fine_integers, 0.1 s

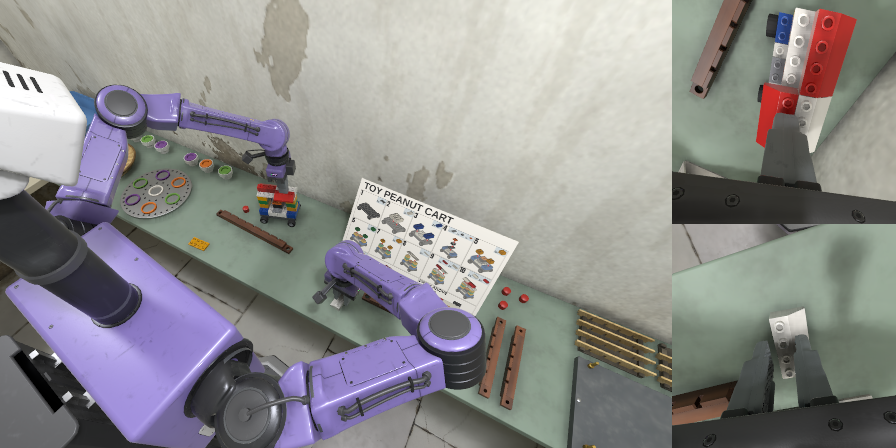R 413 -155 33, 0 0 -100, -3 100 0, 23. L 561 181 151, 0 0 -100, 90 45 0, 0. Base. Camera 80 -372 896, 49 36 -79, 58 -81 0
41310,-15473,3315,479,-31378,-77,2268,56141,18117,15097,-16537,-26711,56,0,0,0,0

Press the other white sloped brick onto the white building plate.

41315,-15477,3302,478,-31373,-73,0,56081,18102,14842,-16524,-26683,112,0,-1,0,4
